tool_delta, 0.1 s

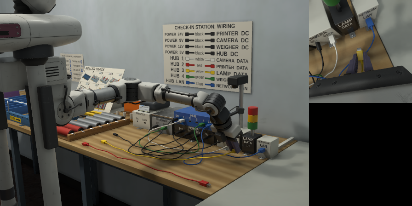R 292 471 1299, 40 87 30, 59 1 -81, 17. Base. Camera 523, -1 21 98, 100 4 0

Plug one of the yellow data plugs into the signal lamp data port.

R526493519509501486483
